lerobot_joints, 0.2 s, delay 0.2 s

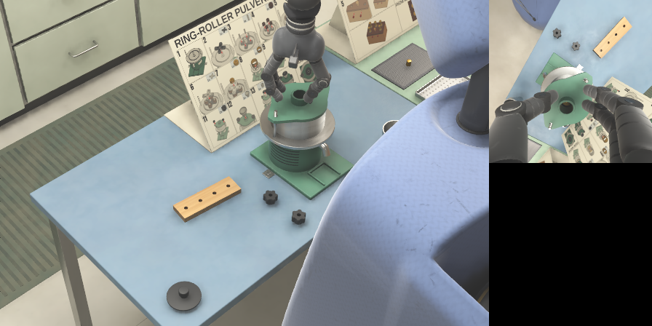R joints 107 47 -118 114 -71 3 115, 693 -283 247, 1 0 -100, 77 64 1, 43, tips 0 -34 177, 15 32 178, -15 33 179. Torso joints 819. Base. Camera -312 582 1360, 57 -41 -71, -58 -82 1
{"j1.pos": 106.6, "j2.pos": 46.7, "j3.pos": -118.1, "j4.pos": 114.0, "j5.pos": -70.7, "j6.pos": 3.1, "j7.pos": 115.4, "grip.pos": 28, "thumb_x.pos": 0.0, "thumb_y.pos": -33.5, "thumb_z.pos": 177.0, "index_x.pos": 15.2, "index_y.pos": 31.8, "index_z.pos": 178.1, "middle_x.pos": -15.2, "middle_y.pos": 32.5, "middle_z.pos": 178.7, "t1.pos": 819.5, "forward.pos": 0.0, "left.pos": 0.0, "turn_left.pos": 0.0}

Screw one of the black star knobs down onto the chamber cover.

{"j1.pos": 107.5, "j2.pos": 43.7, "j3.pos": -119.9, "j4.pos": 117.2, "j5.pos": -68.6, "j6.pos": 2.6, "j7.pos": 82.8, "grip.pos": 28, "thumb_x.pos": 0.0, "thumb_y.pos": -34.1, "thumb_z.pos": 176.6, "index_x.pos": 15.2, "index_y.pos": 32.0, "index_z.pos": 178.0, "middle_x.pos": -15.2, "middle_y.pos": 32.3, "middle_z.pos": 178.8, "t1.pos": 821.5, "forward.pos": 0.0, "left.pos": 0.0, "turn_left.pos": 0.0}
